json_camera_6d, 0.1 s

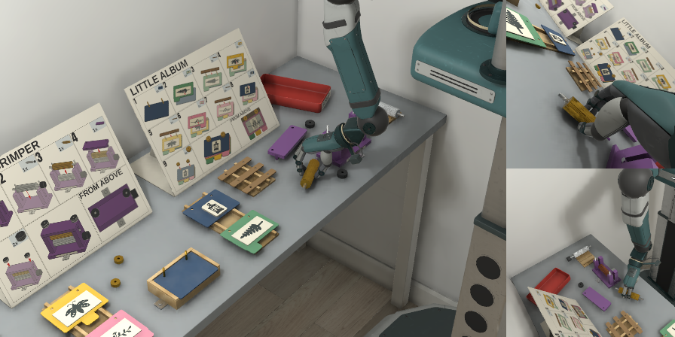R 149 9 2057, -14 73 67, -94 -32 15, 22, tips 16 28 124, 24 66 125, 6 66 125. Base. Camera 1280, -1 -80 -61
{"arm": {"position": [0.149, 0.009, 2.057], "rotation": [-0.323, 0.602, -0.730, -0.936, -0.319, 0.151], "gripper": 0.022, "thumb": [0.016, 0.028, 0.124], "index": [0.024, 0.066, 0.125], "middle": [0.006, 0.066, 0.125]}, "base": [0.000, 0.000, 0.000]}

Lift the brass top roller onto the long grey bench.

{"arm": {"position": [0.150, 0.013, 2.060], "rotation": [-0.325, 0.603, -0.729, -0.935, -0.320, 0.152], "gripper": 0.008, "thumb": [0.018, 0.052, 0.116], "index": [0.022, 0.053, 0.121], "middle": [0.006, 0.055, 0.121]}, "base": [0.000, 0.000, 0.000]}
